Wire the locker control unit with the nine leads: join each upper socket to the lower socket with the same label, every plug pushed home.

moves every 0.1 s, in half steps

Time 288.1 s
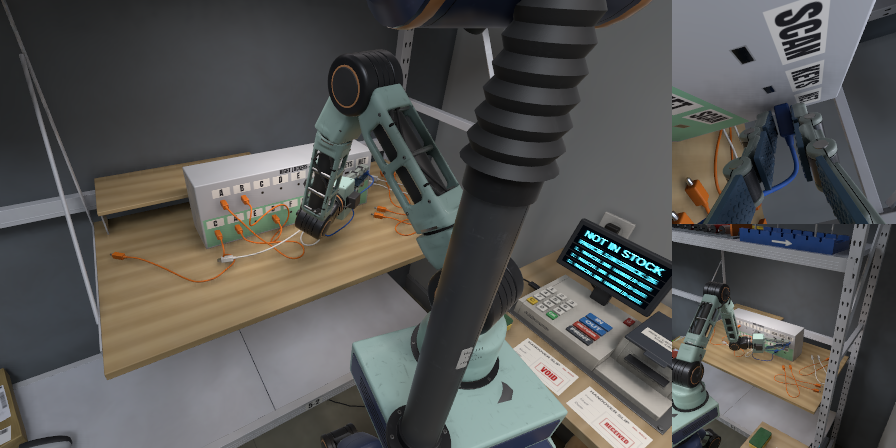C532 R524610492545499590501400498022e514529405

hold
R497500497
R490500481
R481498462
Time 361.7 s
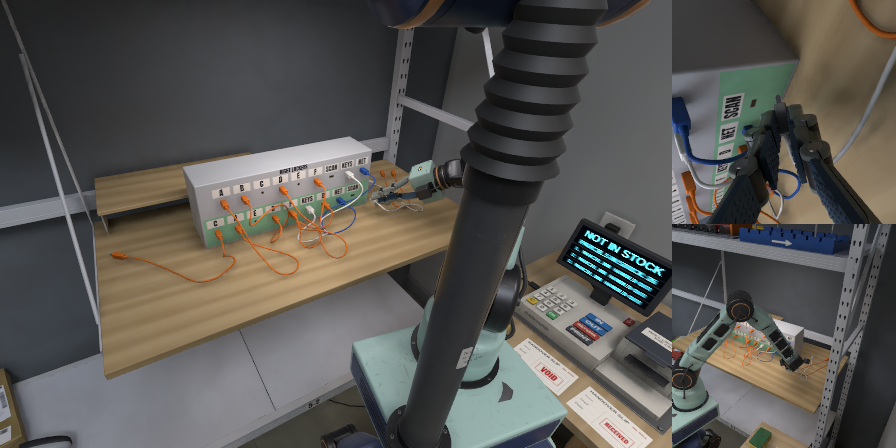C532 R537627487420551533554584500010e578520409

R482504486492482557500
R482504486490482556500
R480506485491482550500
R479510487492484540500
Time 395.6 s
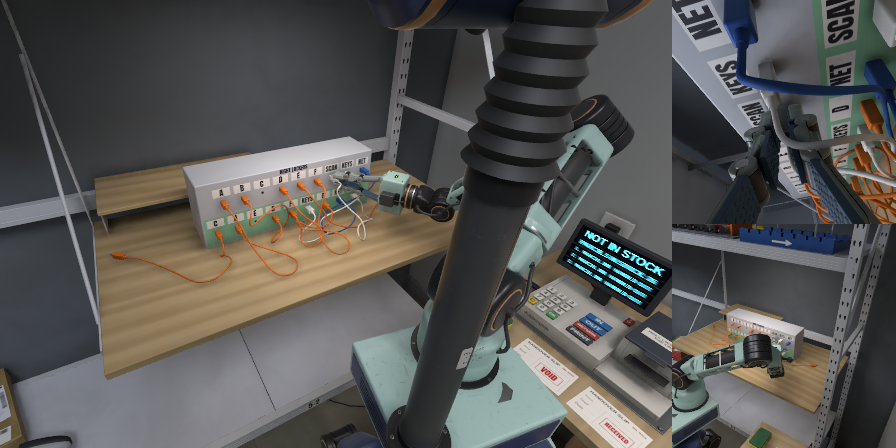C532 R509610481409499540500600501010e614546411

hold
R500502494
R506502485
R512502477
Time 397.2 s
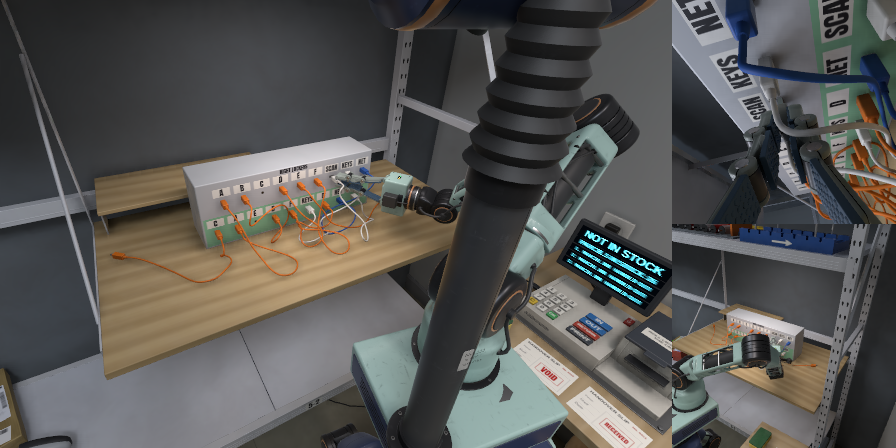C532 R511610479409499540500600501010e615545410

R487500523
R484500524
hold
hold
hold
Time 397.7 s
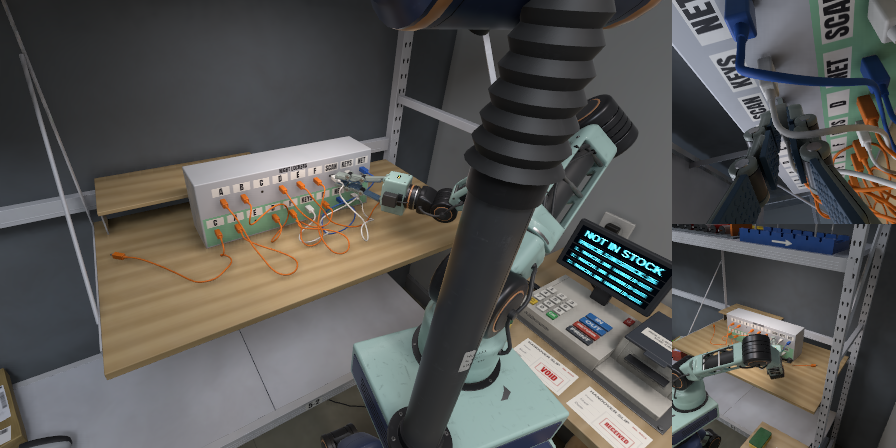C532 R510610480408499540499600501010e615545410

R494502509e505502498
R501502496
R506500491
R508500486500500500500
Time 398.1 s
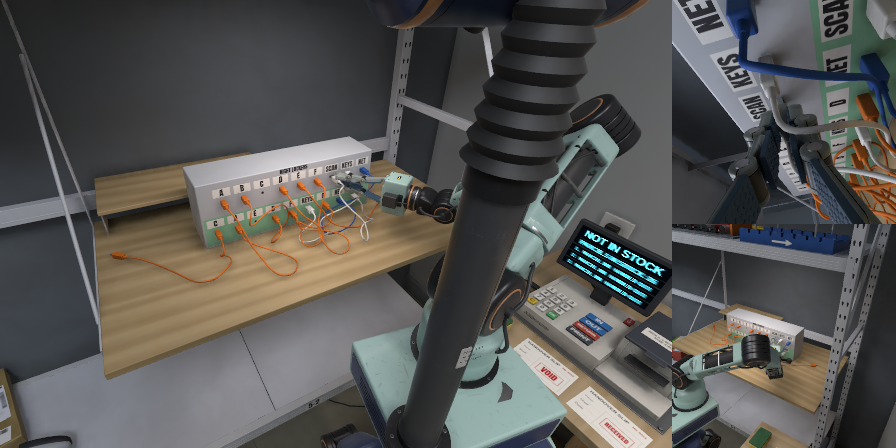C532 R511610479409499541500600501010e616545409

R509500489
hold
hold
hold
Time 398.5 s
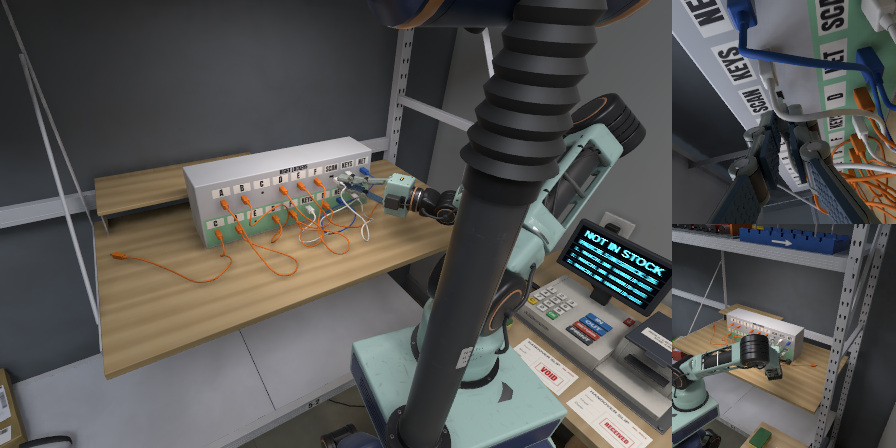C532 R512610477409500541500600501010e616544408

R496500500500498500500
R495500502
R493500506500498500500
R494498509
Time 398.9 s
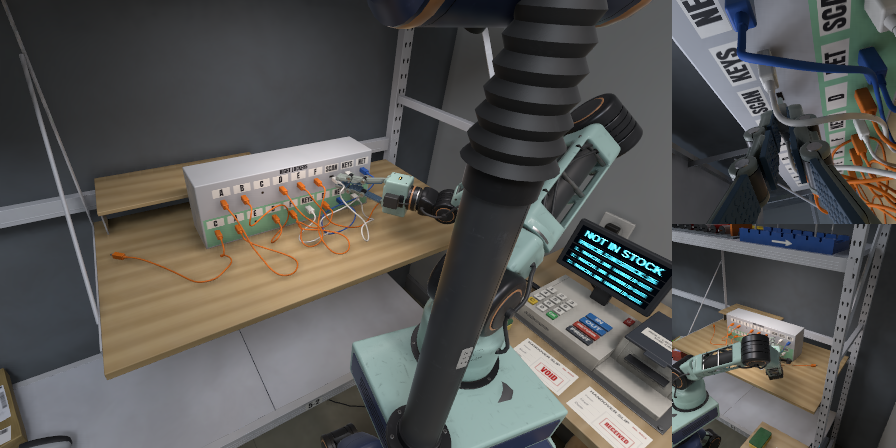C532 R511610478408500540500600501010e616545409

R494500510
R494500510
R491500511
R490500513
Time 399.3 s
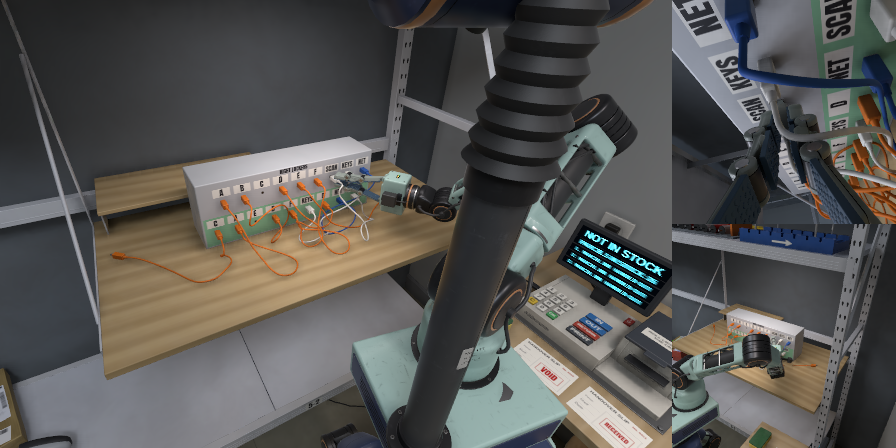C532 R510610480408500539500600501010e615545410

hold
hold
R494500509
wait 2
R492500514
R488500519
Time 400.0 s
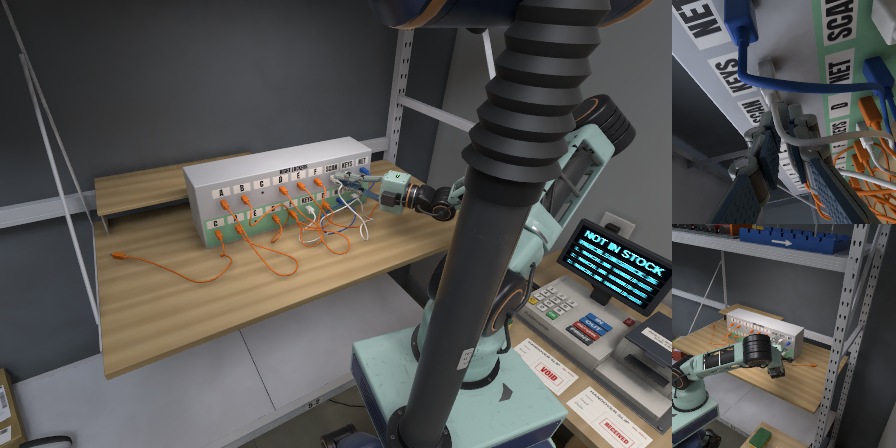C532 R509610480408500539500600501010e614546411

R487500521
R485500522
hold
R485500522
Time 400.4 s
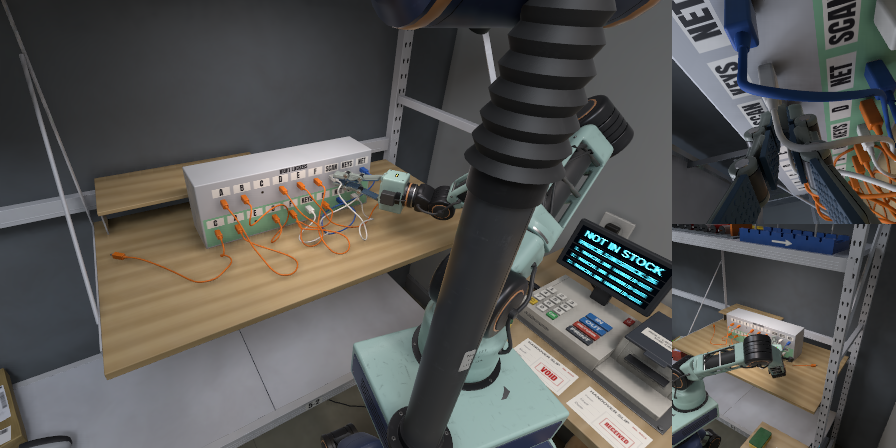C532 R509610481408499538500600501010e614546412

hold
hold
hold
R495502507
R504502495
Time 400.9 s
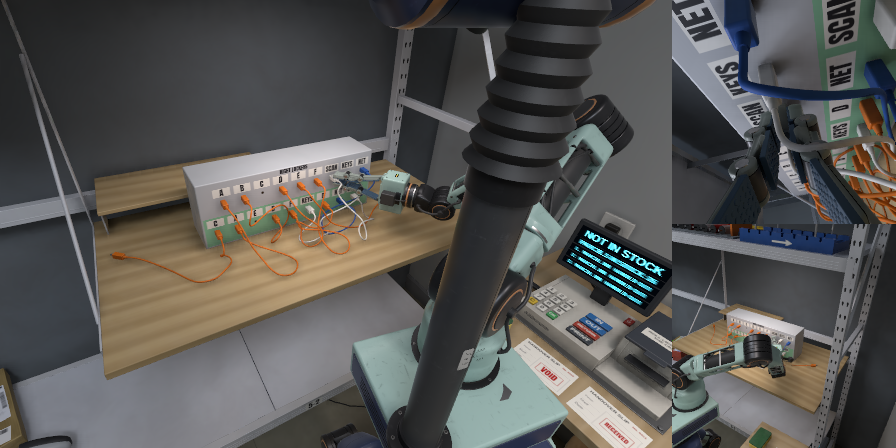C532 R509610481408500539500600501010e614546411

R502498494
R502498494
hold
hold
R504500495500500500520
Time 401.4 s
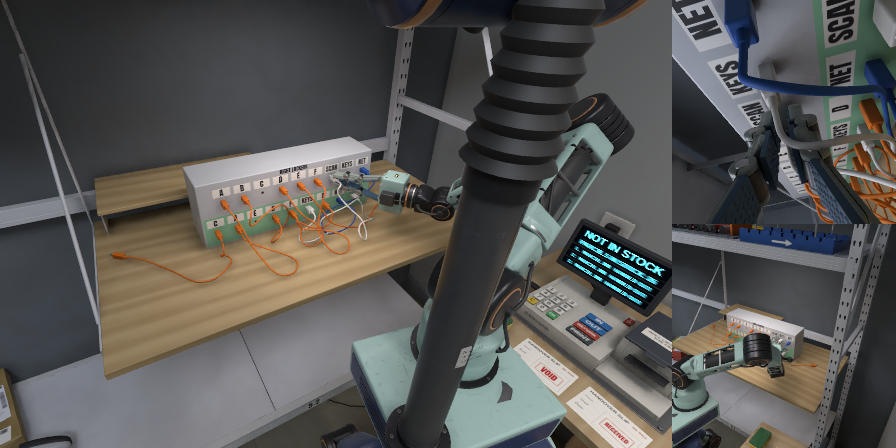C532 R509610481408500540500600501010e614545411

hold
hold
hold
hold
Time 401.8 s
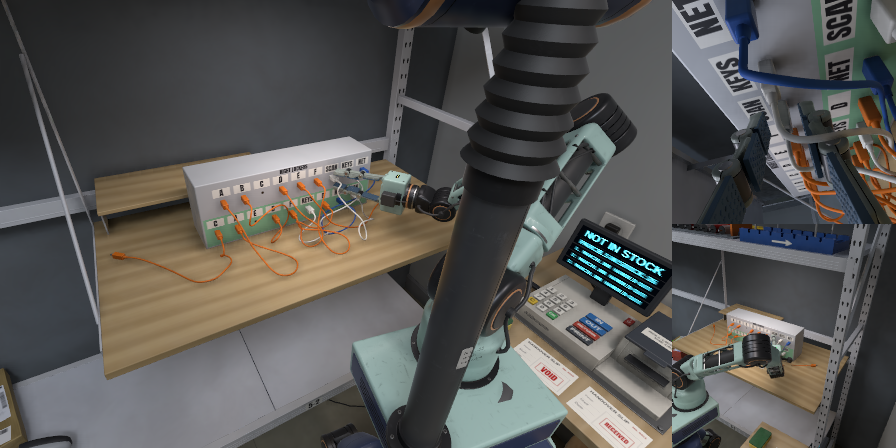C532 R510610480408500540500600501030e615545410

hold
R510500496
R528500490
R544486481
R550464477501500498500
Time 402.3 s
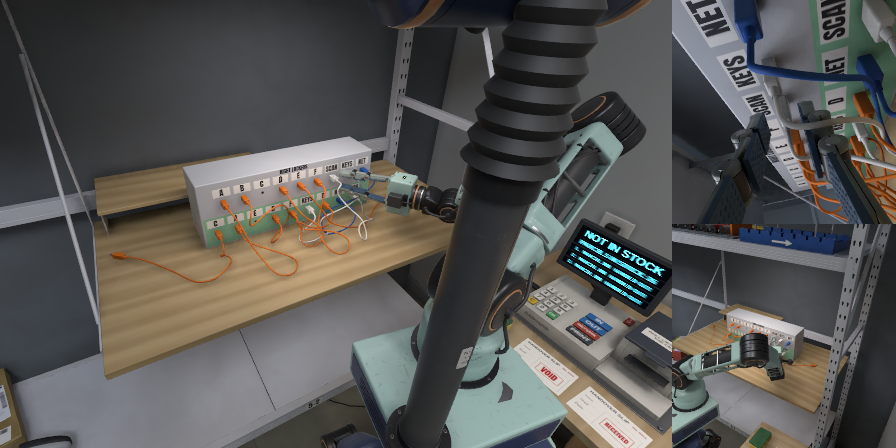C532 R514610479408500540500600500030e616543406

R559446472504502489500
R566440464507504477500
R573446458510508465500
R574454454509508461500
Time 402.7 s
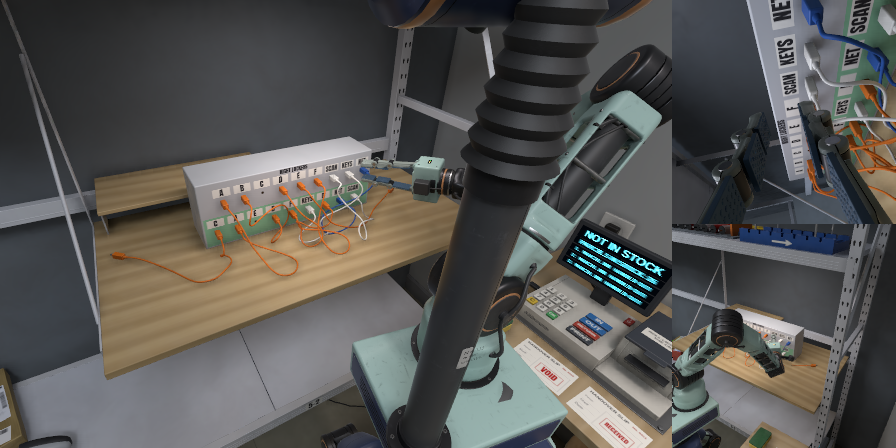C532 R530597470411513544517598504030e606520385

R578468460506506459500
R586482479502506458500
R578500514497504460500
R557520557494502461500
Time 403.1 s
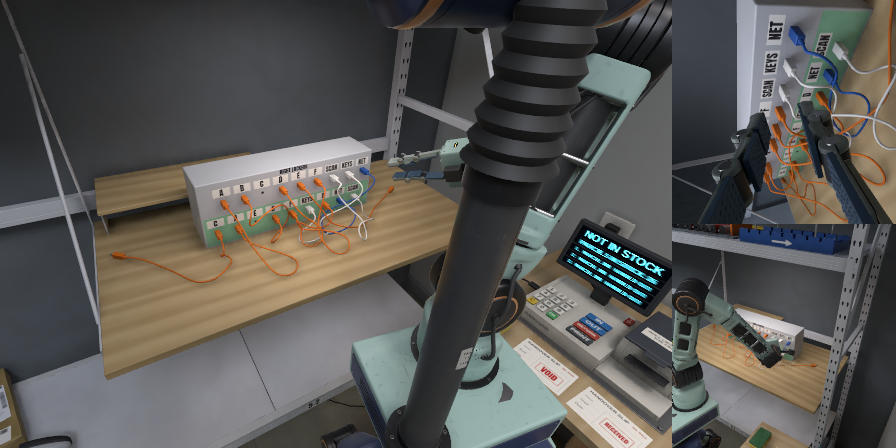C532 R547593465422539549546588503030e583505370

R533536589493502458500
R516544599493502454500
R506542597494506450500
R504542598495510444500
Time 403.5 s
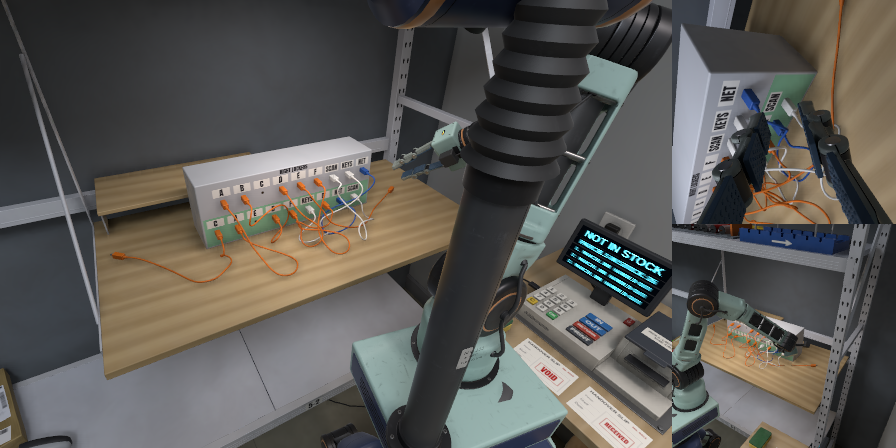C532 R552600482436562546569572498030e585508380

R500540591495512442500e463506554
R498534581497512443500e455508553
R501530574501514444500e442508554
R497530572500514446500e430514562
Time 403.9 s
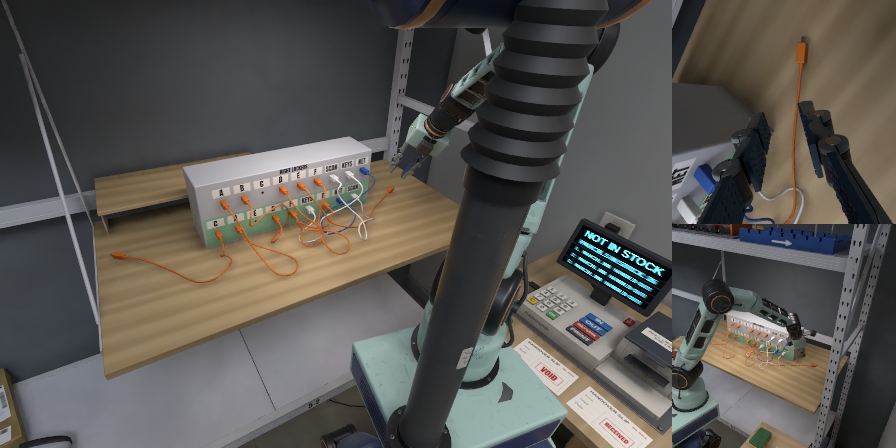C532 R553610502475585546593534489030e576510392

R497532572499514448500e426524572
R499536571500514457500e432532574
R499540566500510468500
R500538549501506481500
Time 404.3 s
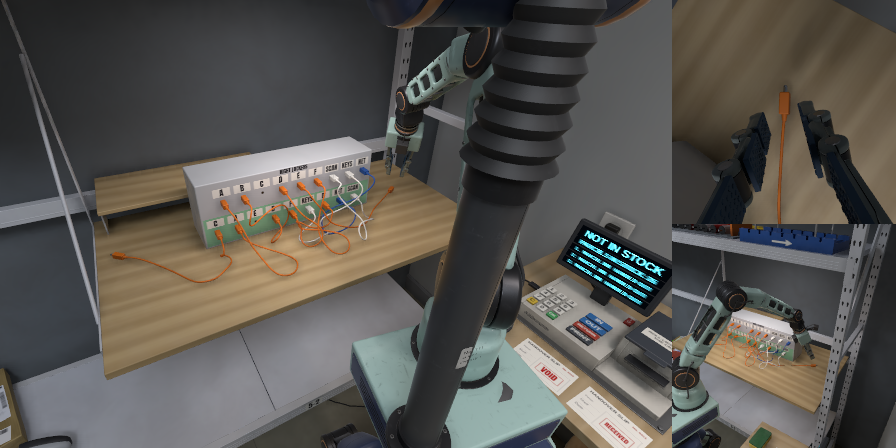C532 R553617517505589545598504480030e563517408

R498534532502504490500
R498518514
hold
hold
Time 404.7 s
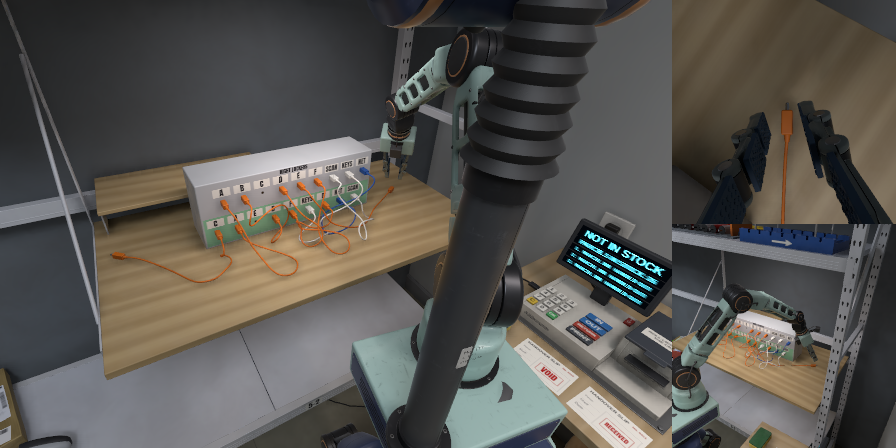C532 R552622522510589545598500478030e560520413

R501502498
hold
R500504500505500498500
R500506500512500498500
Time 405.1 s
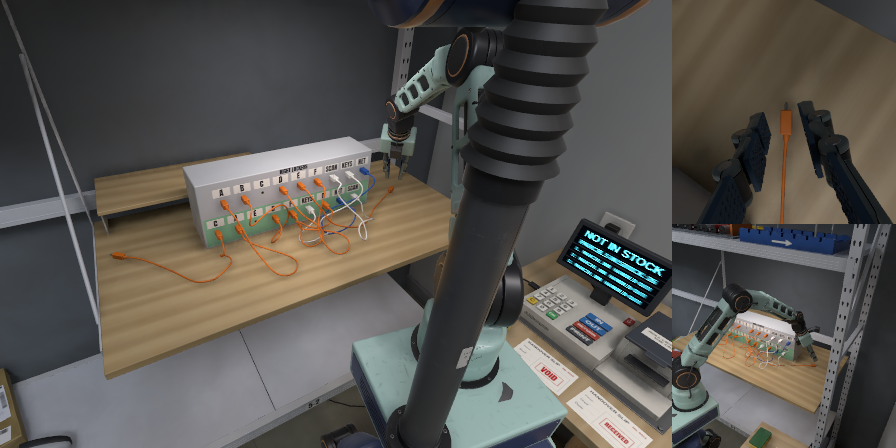C532 R553622522511588546598500478030e560520413

R496512499519500497500
R498518499524500494500
R494524498524500494500
R496528499521500496500
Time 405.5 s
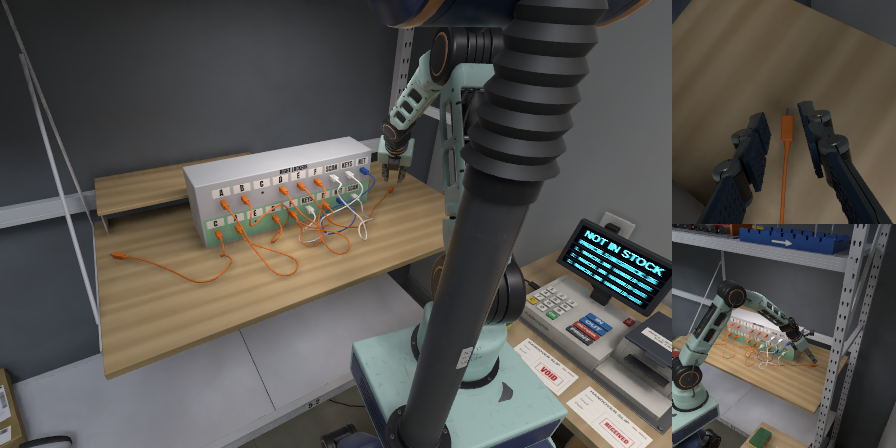C532 R552625522513580558598500478030e550518410

R497530497519500497500
R497532497
R496530499
R504526500
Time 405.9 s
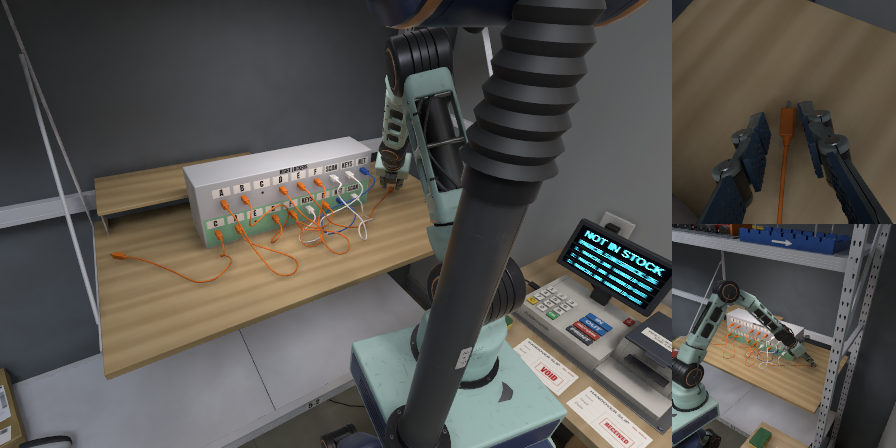C532 R551632521514574566598500479030e533522410

R502518501
R500512500
hold
R500508500500500500500
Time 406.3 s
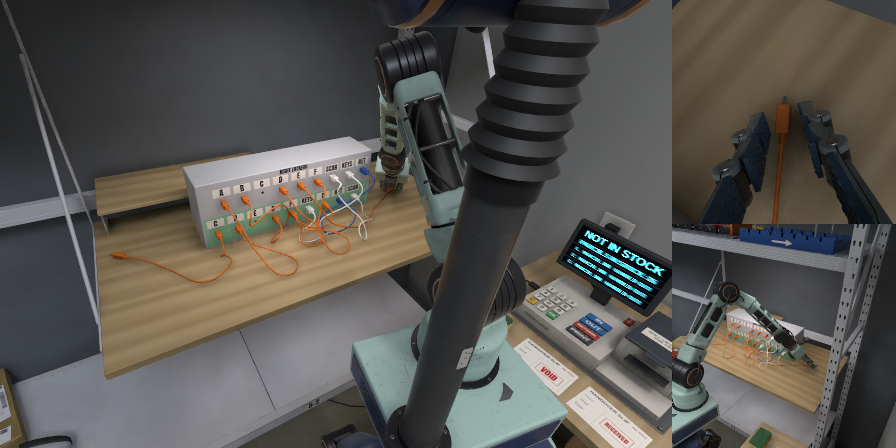C532 R552635521515573566598500478030e530524411

hold
hold
R500508500500500500470
hold
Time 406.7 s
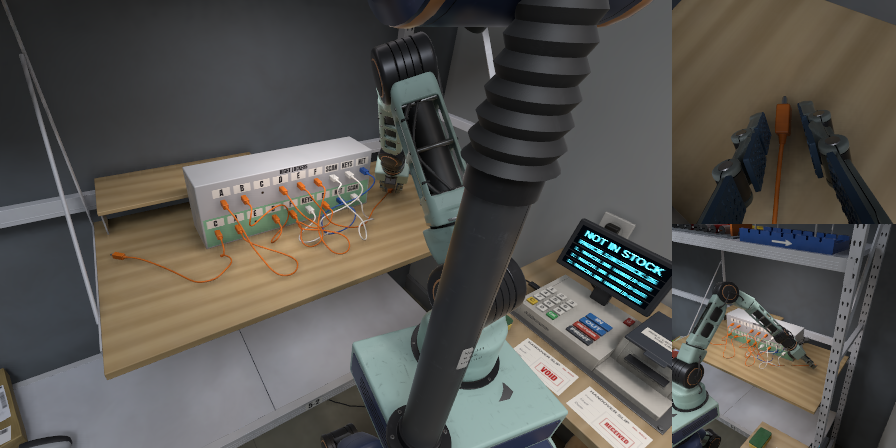C532 R552635521515573567598500478030e528525410

hold
hold
R496506500
hold
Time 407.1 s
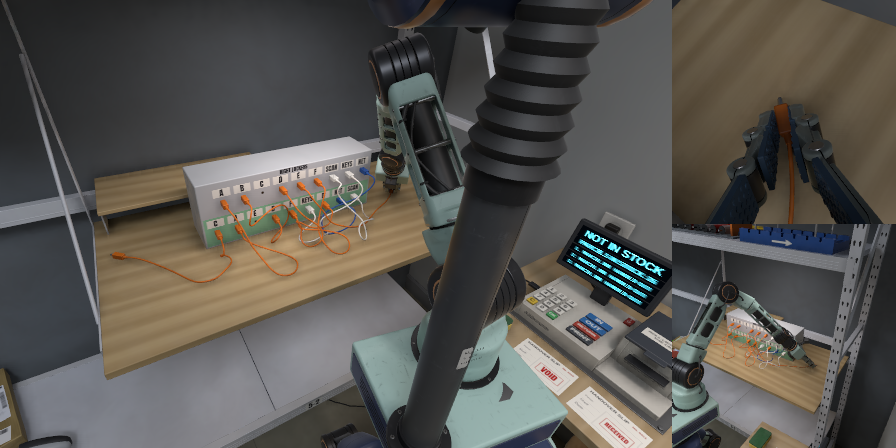C532 R552635521515573567598500478012e528525410

hold
hold
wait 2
Re504500501
Re497502501
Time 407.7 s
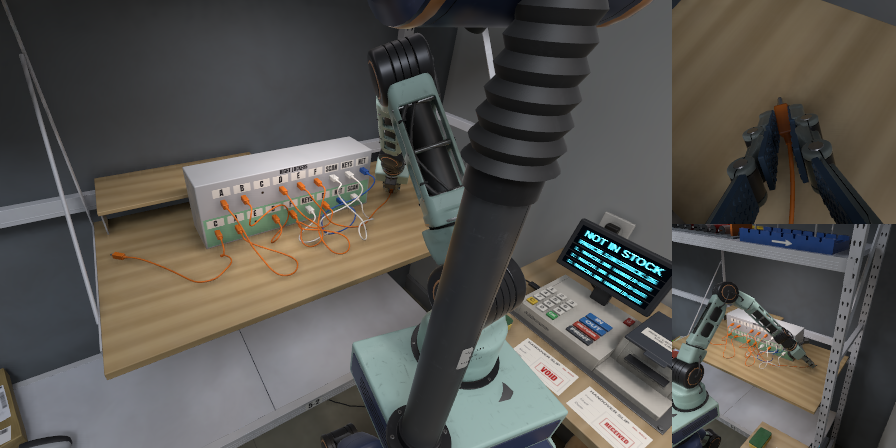C532 R552635521515573567598500478012e528525410

Re491504501
Re483508500
R496506499497500501500e475514498
Re463520496
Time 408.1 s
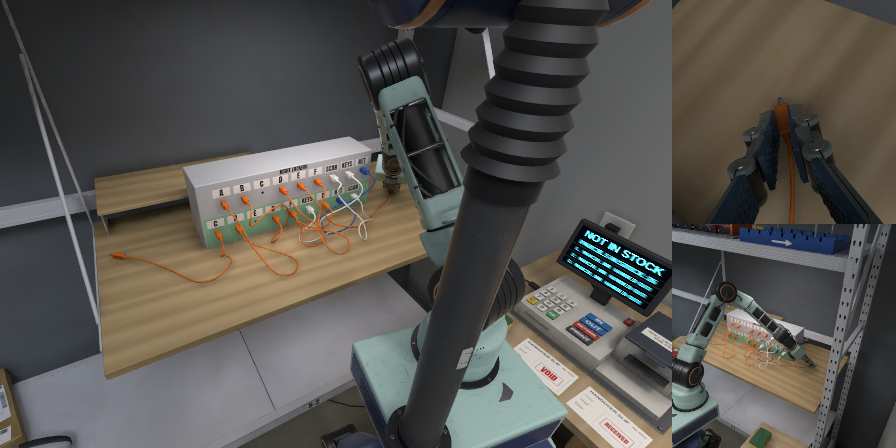C532 R552635521515573567598500478012e524526410

R498506499e450528495
Re439534495
R498508499e435542495
Re433550495
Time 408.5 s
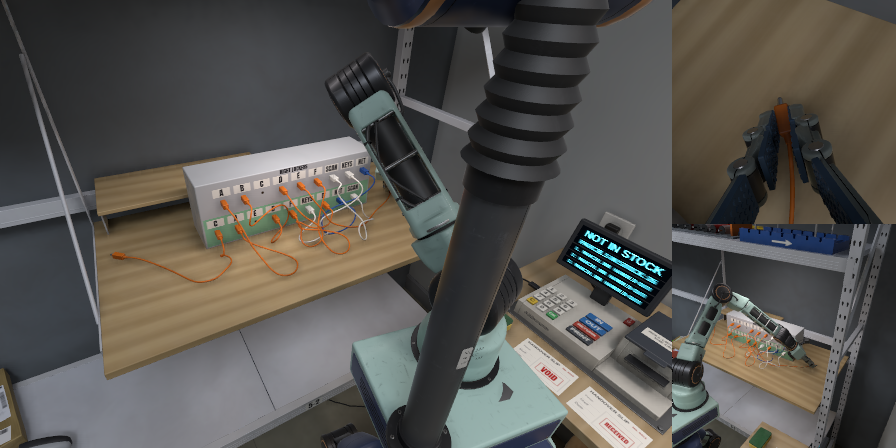C532 R552635521514573567598501478012e512533409

Re436556494
R500508500e435562495
Re439568497
R500502500e448564496
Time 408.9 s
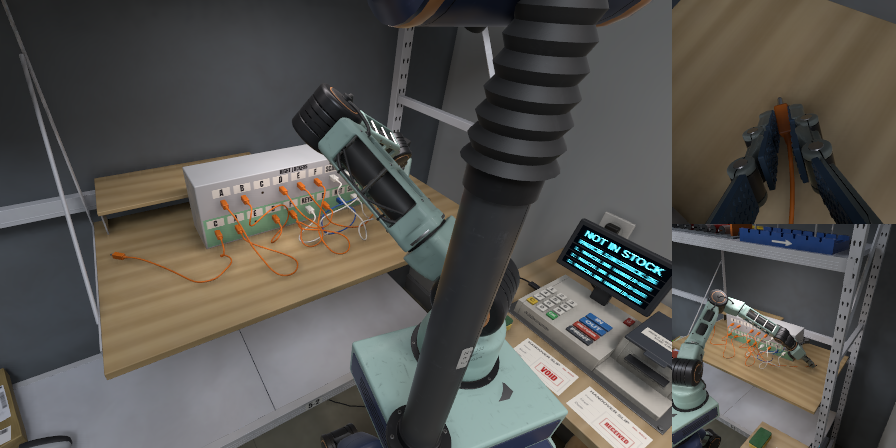C532 R552635521514573567598501479012e499545407

R501490498e471534493
R501474496
R504454489500498500500
R506442479500494500500
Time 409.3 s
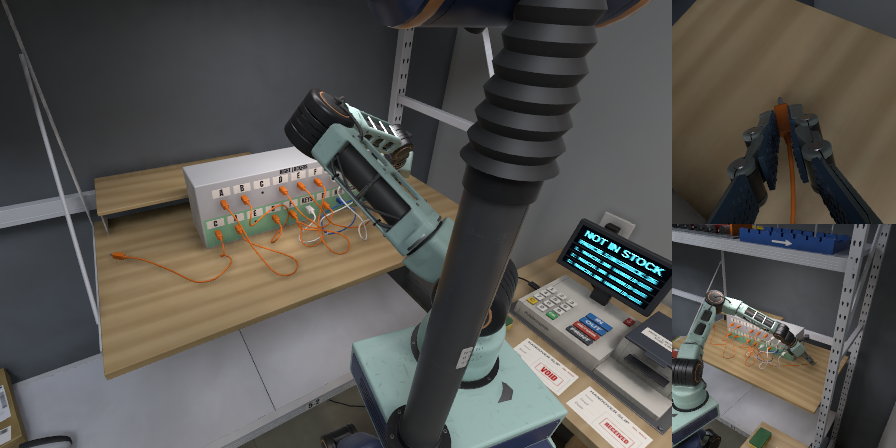C532 R552628519514573567598500480012e496547405

R512430464500488500500e517444464
R515428446500480500500e524436456
R519432430500476500500
R524438419500472500500
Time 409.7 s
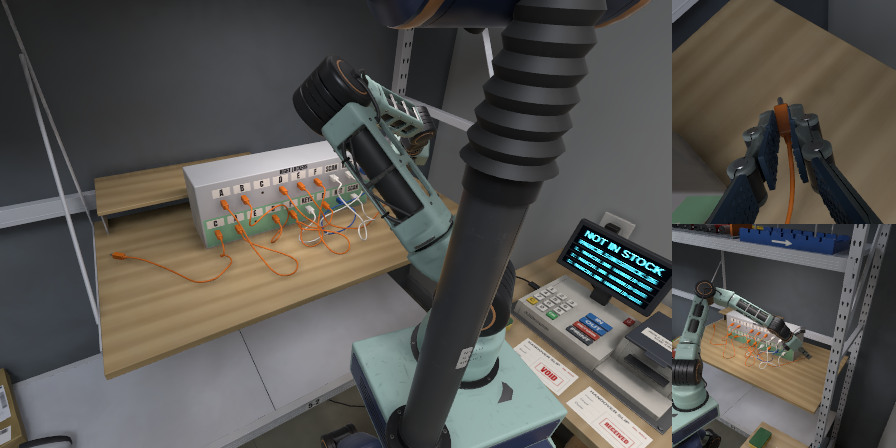C532 R555613506504573568600500494012e501532395

R524448413498472499500e548428444
R527454407496472499500e549436442
R525460405496472499500e550442440
R524466402496470499500e547452441
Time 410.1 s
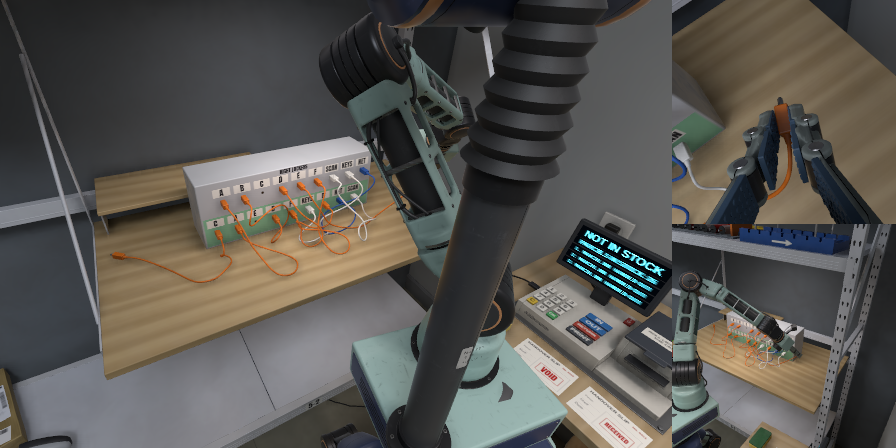C532 R561603486490574567599499515012e511518381

R517472399494470498500e532466442
R504476398493470497500e512482444
R489482399491472494500
R473488401489470491500
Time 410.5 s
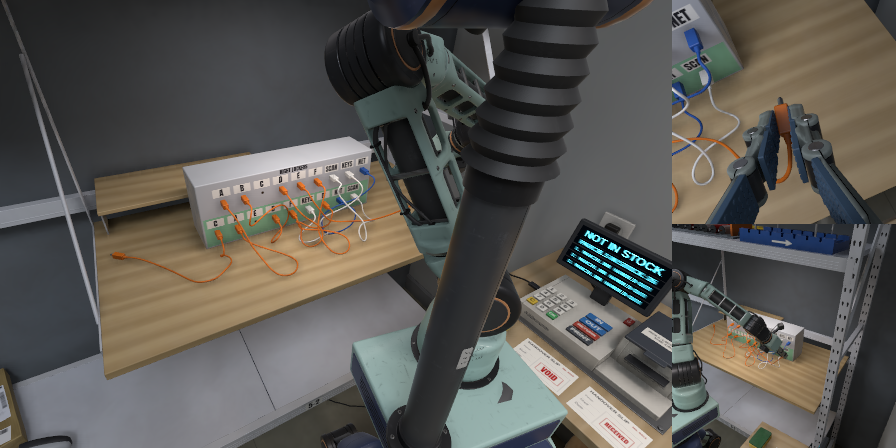C532 R560598464479577560593497536012e513514369

R451498407487470490500
R434506417483472489500
R423514430480480485500
R414522442479486483500e428562439
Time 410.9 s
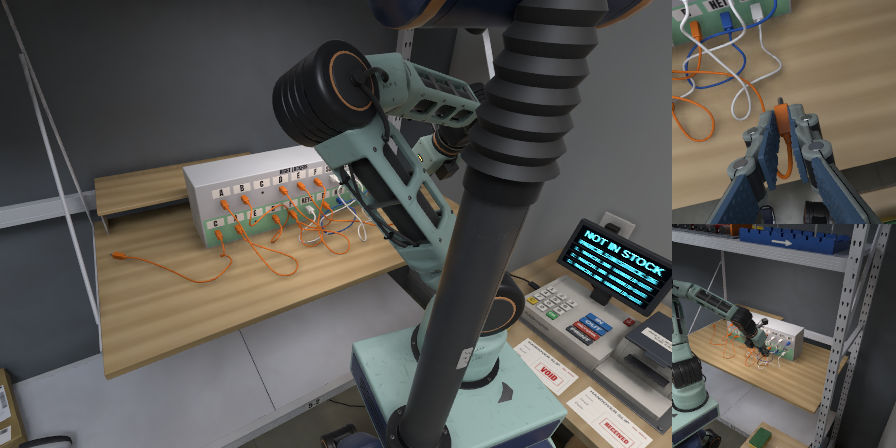C532 R545599448478586547586494551012e500523357

R405526451480492481500
R404528459478496480500
R403530468478498478500
R403532474481498482500
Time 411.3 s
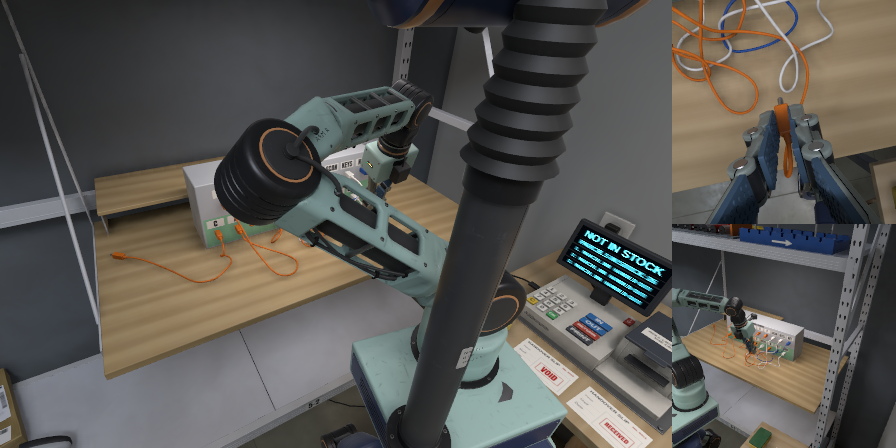C532 R524606440491594532583489555012e485540344

R402532476486498488500
R401532479492500493500
R398532485499500502500
R399532488507498509500
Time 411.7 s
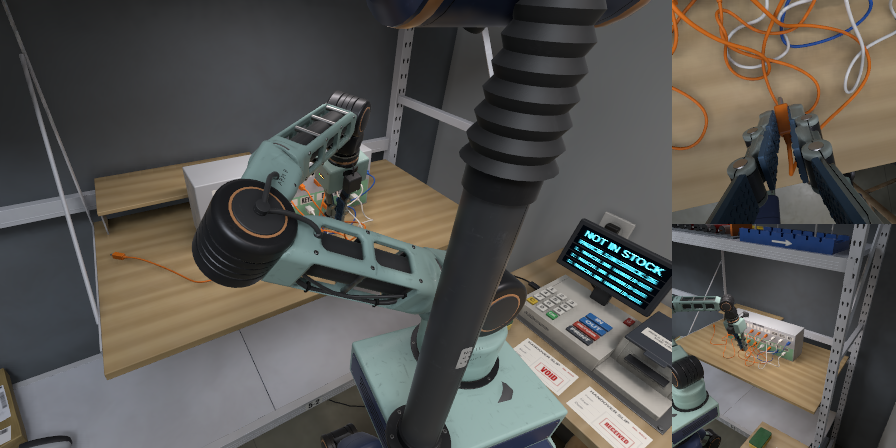C532 R502613436495596528582488555012e480553334

R403530489514500519500
R408528493520500525500
R416526499526500528500
R426522502526500528500
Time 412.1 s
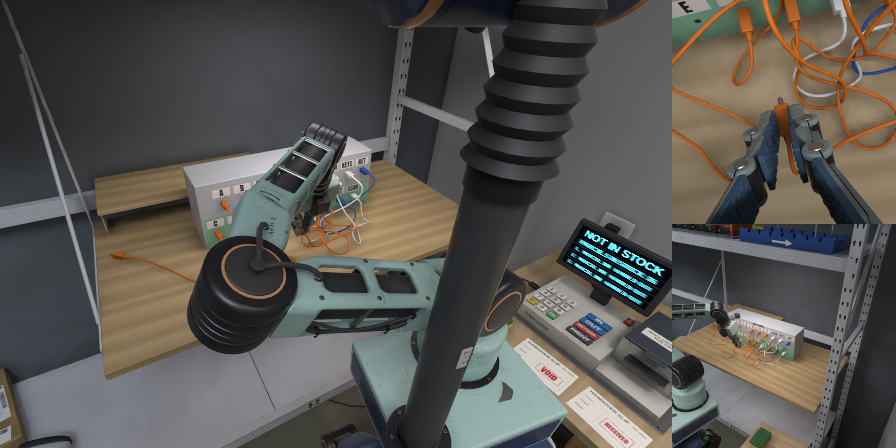C532 R483619435480588543584493554012e481562320

R428520508526502528500
R426520511524502527500e513536456
R428522518521500523500e507532473
R436520524517500517500e497534490
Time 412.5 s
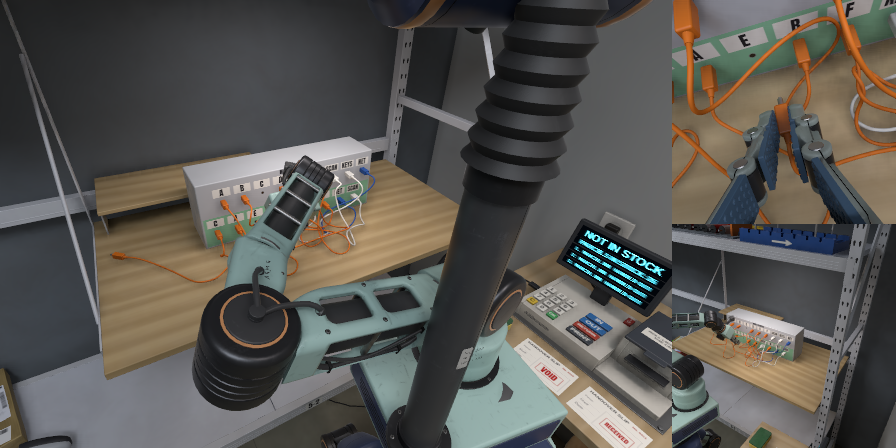C532 R468624438466576556585499553012e483570311

R454514524509500510500e490526504
R468508520
R485504511501500503500
hold
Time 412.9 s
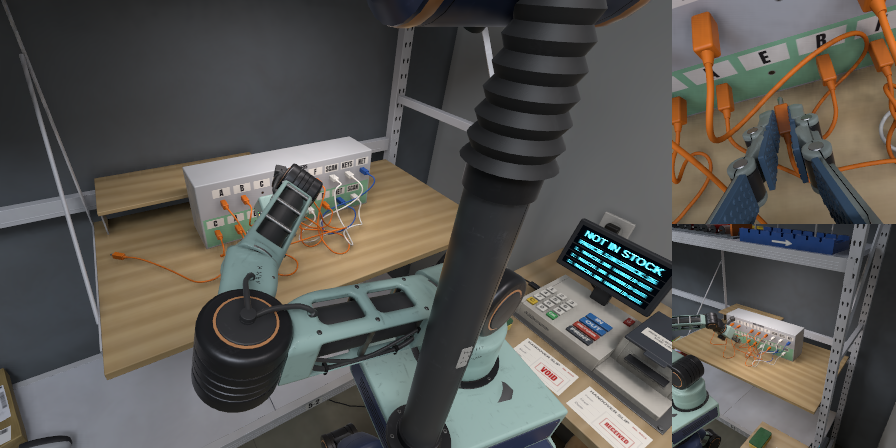C532 R462626442464573558585501552012e481574313

hold
hold
hold
R490500515504498501500
R478500528
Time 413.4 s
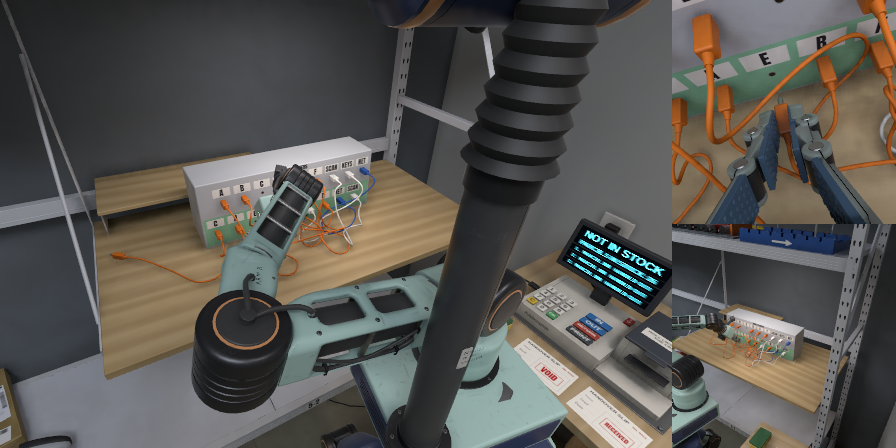C532 R461625443463572559585501553012e481574313

R481500527503498499500
R487498516e490510513
R491500511e493510508
R491500511
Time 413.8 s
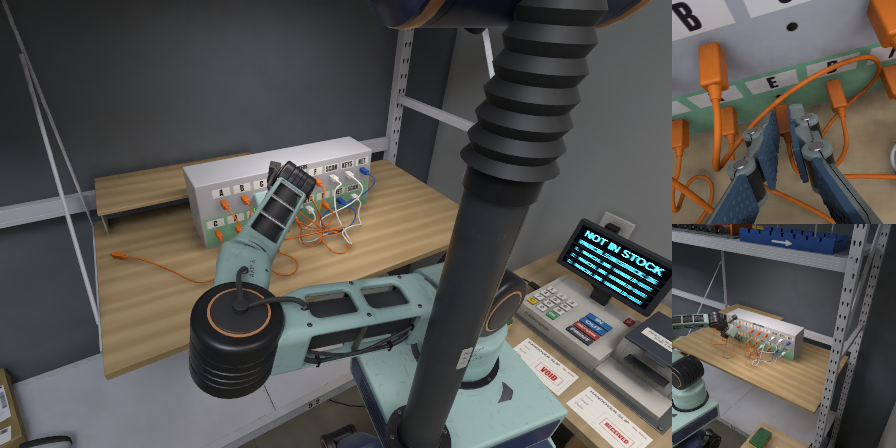C532 R458625447463572559584499554012e478575317

R493500512
R493500512501500503500
hold
hold
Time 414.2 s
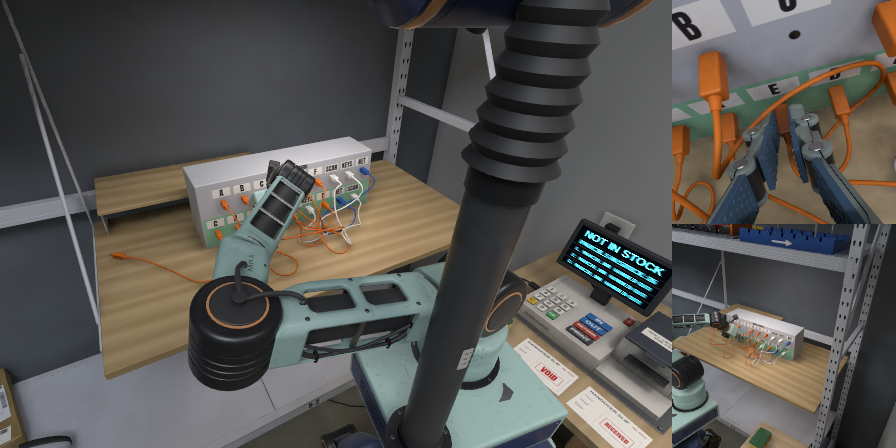C532 R457625448462572559584500554012e478574319

R493500512
R490500515
R488500519
R489500517
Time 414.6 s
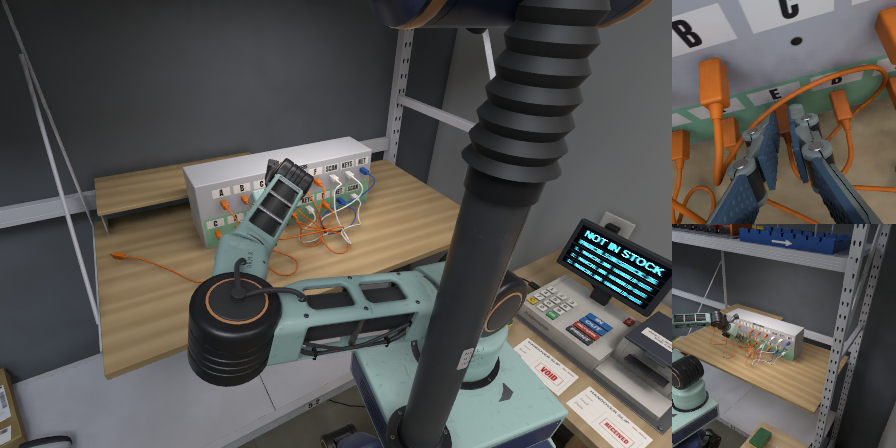C532 R457625449463572558584500554012e477574320

hold
hold
R497500507
R503500499e503512488
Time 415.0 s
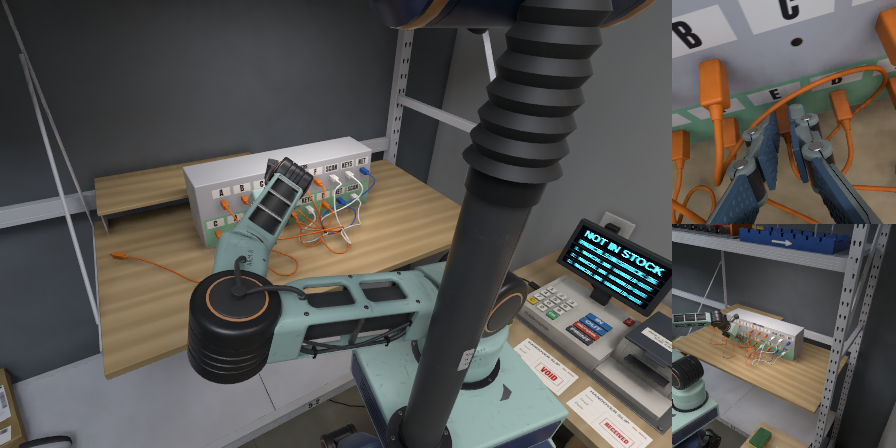C532 R457625449463572558584500554012e477574320

R503500497
hold
hold
R503500499501500498518
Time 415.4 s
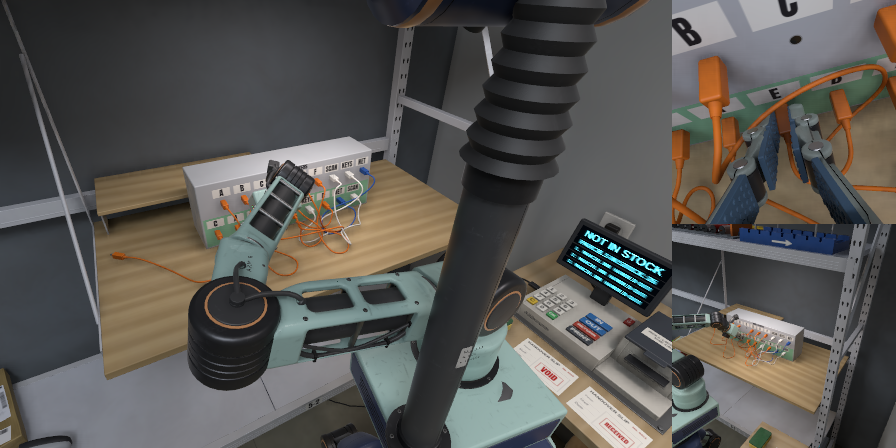C532 R457625449462571559584500554012e478575319

hold
hold
hold
hold
hold
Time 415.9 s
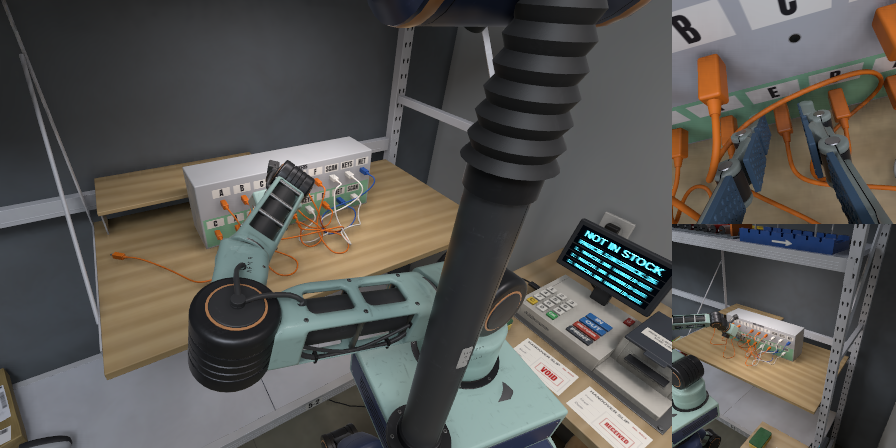C532 R457625449463571560584499554030e478575319

Re498510499
Re495528502
Re492544503
R500500500e492548503
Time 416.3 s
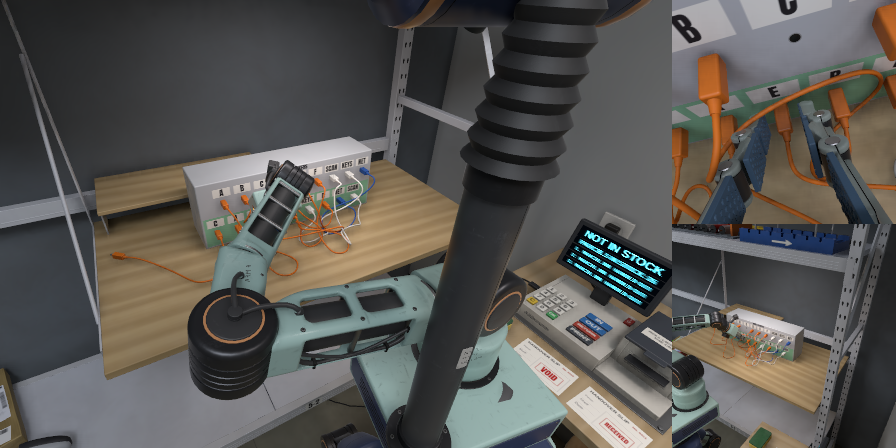C532 R457625449463571559584499554030e477581319

R506490491e500526496
R513478477e509502482
R523464464499500502500e518484466
R529454454e525476460
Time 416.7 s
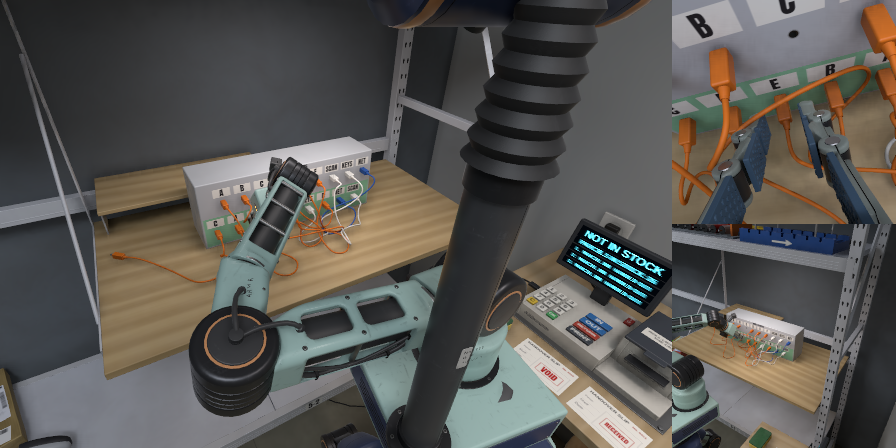C532 R460621444462571559584500554030e478583315

R527438448496500499500e520494467
R517424447495500496500e513510479
R491422447489496491500e507484492
R460430449482490486500e504448506
